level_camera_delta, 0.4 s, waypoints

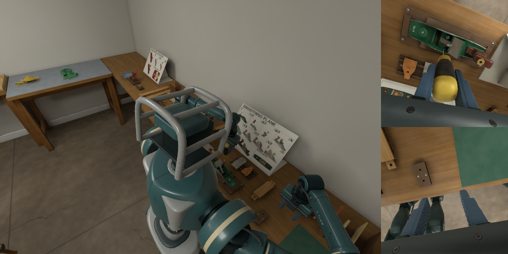R 409 758 354, -1 100 1, 57 1 -82, 50. L 206 762 708, 0 100 1, -66 -1 75, 29. Base. Camera 1826, 0 65 76, 100 0 0

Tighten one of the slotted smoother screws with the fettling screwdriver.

R500500500 L498500500500390499472 B500500500
